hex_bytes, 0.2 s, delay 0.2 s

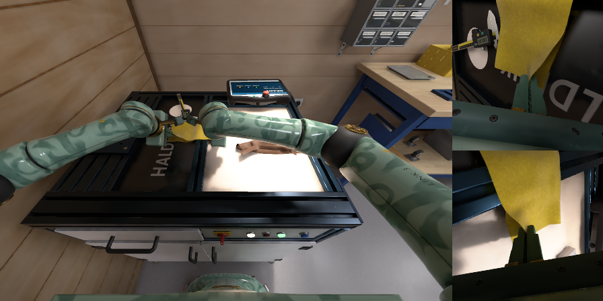R -20 398 430, 2 79 62, 4 -62 79, 2. L -223 400 438, 2 79 62, -3 62 -79, 2. Base. Head 0 49. Camera 1326, 0 75 66, 100 0 0

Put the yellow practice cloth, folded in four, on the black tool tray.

7F57E6817800800800F687F181A82A800800800F7A800800800800800
